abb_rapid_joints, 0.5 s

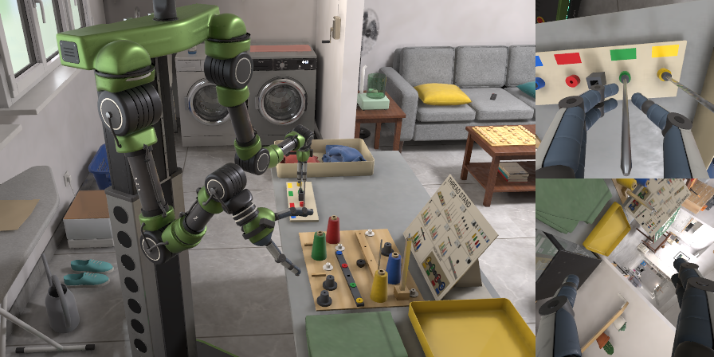R joints 6 5 138 4 -106 -76, 540 -168 1231, 62 61 -50, -20 73 65, 126, tips 0 -75 146, 12 74 147, -12 74 147. L joints 85 12 81 -20 -57 -148, 98 744 900, 0 0 -100, -37 93 0, 18, tips 0 18 145, 12 -17 147, -12 -17 146. Torso joints 763. Base. Camera 1007 -1124 1932, -45 77 -45, 87 50 0
T_ROB_R: MoveAbsJ [6.1,5.3,138.0,3.5,-106.0,-76.4], vmax, fine, tool0;
T_ROB_R: g_MoveTo 126.1;
T_ROB_R: Set_thumb [0.0,-74.9,145.6];
T_ROB_R: Set_index [11.5,73.7,146.7];
T_ROB_R: Set_middle [-11.5,73.7,146.7];
T_ROB_L: MoveAbsJ [84.8,11.9,80.6,-19.9,-57.3,-147.8], vmax, fine, tool0;
T_ROB_L: g_MoveTo 17.9;
T_ROB_L: Set_thumb [0.0,18.1,145.3];
T_ROB_L: Set_index [11.5,-16.8,146.6];
T_ROB_L: Set_middle [-11.5,-17.1,146.3];
Set_torso [763.3];
Set_base [0.0,0.0,0.0];

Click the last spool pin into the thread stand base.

T_ROB_R: Set_index [11.5,73.6,146.8];
T_ROB_R: Set_middle [-11.5,73.6,146.8];
T_ROB_L: MoveAbsJ [83.1,11.6,97.0,-18.2,-72.7,-152.3], vmax, fine, tool0;
T_ROB_L: g_MoveTo 20.3;
T_ROB_L: Set_thumb [0.0,18.7,145.3];
T_ROB_L: Set_index [11.5,-17.6,146.6];
T_ROB_L: Set_middle [-11.5,-18.2,146.3];
Set_base [0.0,0.1,0.0];
